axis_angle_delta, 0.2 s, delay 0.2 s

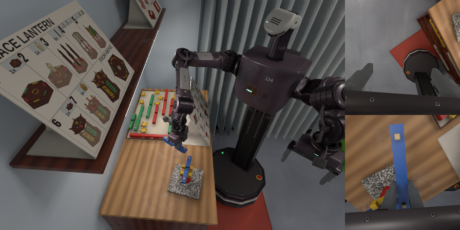R 543 -186 993, 0 -1 -100, -99 -12 0, 19. L 458 306 1234, 0 1 -100, 0 -100 -1, 110. Base. Camera 981 235 1806, -50 -52 -69, -70 71 -3

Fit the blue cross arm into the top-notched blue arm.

right position: 2.7 8.8 0.7; rotation: 0.01 0.00 1.00 15.9; gripper: 0.0
left position: 0.0 0.0 0.0; rotation: -0.82 -0.55 0.15 0.1
base: 0.0 0.0 0.0
